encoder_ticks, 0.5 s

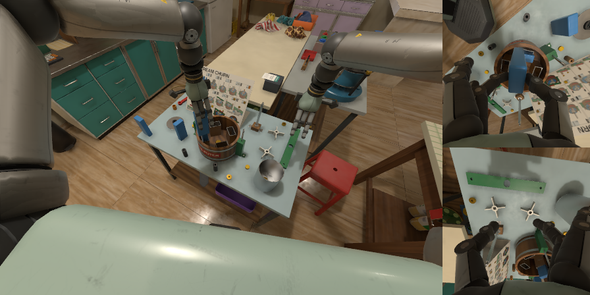R joints 110 26 -129 70 -67 27 -36, 655 -269 244, 1 0 -100, -98 19 -1, 60, tips 0 -40 145, 23 101 131, 0 38 146, -23 101 131. L joints 118 25 -121 90 -72 28 3, 576 165 304, -4 -2 -100, 85 52 -4, 21, tips 0 22 144, 23 -78 145, 0 -18 146, -23 -78 145. Torso joints 761. Base. Camera 127 10 735, 55 8 -83, 14 -99 0
3303,2340,577,2839,1285,2355,1638,60,0,-40,145,23,101,131,0,38,146,-23,101,131,3391,2332,672,3068,1231,2363,2085,21,0,22,144,23,-78,145,0,-18,146,-23,-78,145,761,0,0,2048

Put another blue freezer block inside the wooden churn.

3303,2340,578,2840,1285,2355,1638,60,0,-41,145,23,103,128,0,39,146,-23,103,128,3335,2213,696,3030,1273,2346,2108,7,0,2,136,23,-78,145,0,15,129,-23,-77,146,761,0,0,2048
